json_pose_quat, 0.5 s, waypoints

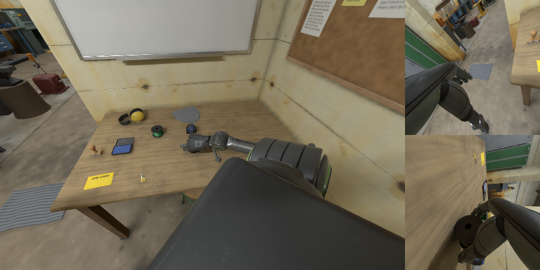R 492 -533 785, 51 -50 -70, 70 71 0, 102, tips 18 -4 148, 28 116 149, 7 116 149, -12 48 79, -25 46 71. L 729 265 986, 0 0 -100, -100 0 0, 114, tips 18 13 147, 25 -124 148, 5 -125 149, -15 -125 145, -33 -123 122. Camera 103 -70 1427, 43 -60 -67, -82 -58 0
{"right": {"position": [0.492, -0.533, 0.785], "rotation": [0.361, 0.351, 0.851, -0.147], "gripper": 0.102, "thumb": [0.018, -0.004, 0.148], "index": [0.028, 0.116, 0.149], "middle": [0.007, 0.116, 0.149], "ring": [-0.012, 0.048, 0.079], "little": [-0.025, 0.046, 0.071]}, "left": {"position": [0.729, 0.265, 0.986], "rotation": [0.000, -0.707, 0.707, 0.001], "gripper": 0.114, "thumb": [0.018, 0.013, 0.147], "index": [0.025, -0.124, 0.148], "middle": [0.005, -0.125, 0.149], "ring": [-0.015, -0.125, 0.145], "little": [-0.033, -0.123, 0.122]}}

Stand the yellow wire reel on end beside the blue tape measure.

{"right": {"gripper": 0.077, "thumb": [0.018, 0.010, 0.148], "index": [0.028, 0.102, 0.149], "middle": [0.007, 0.102, 0.149]}}
